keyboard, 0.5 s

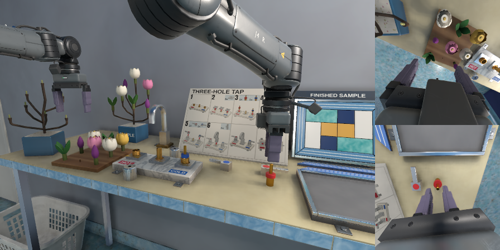R 231 186 504, 0 100 0, -20 0 -98, 27. L -411 79 696, 0 100 0, 100 0 -9, 94. Base. Camera 275, 0 20 98, 100 0 0

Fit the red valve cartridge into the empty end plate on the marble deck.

R> d1 f21 s1
